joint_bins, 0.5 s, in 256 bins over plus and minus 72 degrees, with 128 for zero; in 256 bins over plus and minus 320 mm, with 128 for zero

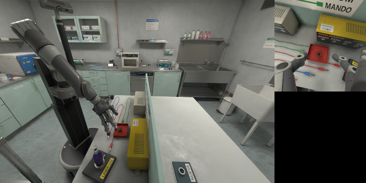R joints 48 35 39 119 25 13 6, 643 -29 1027, 48 31 -82, 58 -81 3, 78, tips 0 -52 176, 30 125 157, 0 50 178, -30 122 159. Torso joints 856. Base. Camera 1028 -416 1506, -42 78 -46, 88 48 1

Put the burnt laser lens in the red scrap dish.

148 132 143 133 133 127 115 134 128 128 128 128 128 128 128 128 128 128 128 128 128 128 128 128
